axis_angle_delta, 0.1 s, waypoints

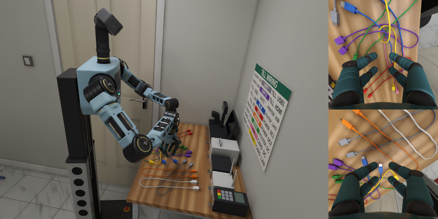R 398 -101 110, 0 0 -100, -85 -53 0, 22, tips 19 -19 131, 19 19 131, -19 19 131, -19 -19 131. L 424 99 100, 0 -1 -100, -90 43 0, 24, tips 18 20 131, 19 -20 131, -19 -20 131, -19 20 131. Base. Camera 254 -1029 798, 10 91 -41, 99 -8 6

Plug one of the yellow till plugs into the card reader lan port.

right position: -5.9 2.1 -2.1; rotation: -0.01 0.01 1.00 31.8; gripper: 2.2; thumb: 0.0 0.0 0.0; index: 0.0 0.0 0.0; middle: 0.0 0.0 0.0; ring: 0.0 0.0 0.0
left position: 2.7 5.8 1.2; rotation: 0.07 -0.05 -1.00 6.0; gripper: 2.4; index: 0.0 -0.1 0.0; middle: 0.0 -0.1 0.0; ring: 0.0 0.1 0.0
base: 0.0 0.0 0.0
